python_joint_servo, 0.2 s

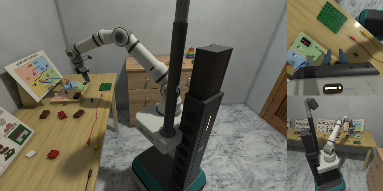R joints -36 41 72 -13 74 -60, 593 328 120, 5 -24 -97, -98 -18 0, 26. Torso joints 358. Base. Camera -446 601 567, 68 -53 -51, -61 -79 0
arm.servo_j([-0.630, 0.715, 1.255, -0.231, 1.285, -1.047])
arm.gripper.move(0.026)
torso.move(0.358)
base.move(0.000, 0.000, 0.000)

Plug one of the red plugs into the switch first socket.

arm.servo_j([-0.686, 0.666, 1.384, -0.407, 1.241, -1.116])
